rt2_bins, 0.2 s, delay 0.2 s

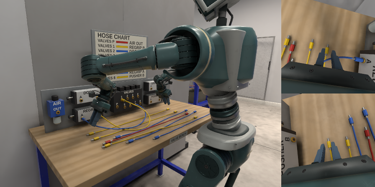R 497 -274 61, 0 -50 -87, -100 -2 1, 21. L 491 337 61, 0 50 -87, 100 -1 0, 21. Base. Camera -284 721 397, 72 -66 -21, -68 -73 1

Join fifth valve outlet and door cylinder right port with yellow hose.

0 128 128 128 128 128 128 207 128 128 128 128 128 128 207 128 128 128
